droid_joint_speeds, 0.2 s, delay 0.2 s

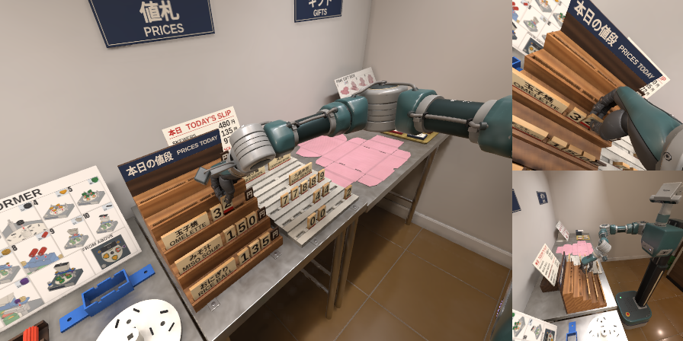R joints 84 17 -90 96 41 -81 82, 599 77 133, 10 0 -100, 100 1 10, 3, tips 15 38 124, 24 55 125, 6 56 125, -10 43 56, -22 42 51. Torso joints 693. Base. Camera 152 292 519, 68 -49 -54, -63 -77 -9

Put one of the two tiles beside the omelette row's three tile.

[-0.03, -0.02, -0.03, -0.02, -0.04, 0.00, 0.00, 1.00, 0.000, 0.000, 0.000, 0.000, 0.000, 0.000, 0.000, 0.000, 0.000, 0.000, 0.000, 0.000, 0.000, 0.000, 0.000, 0.000, 0.000, 0.000, 0.00]
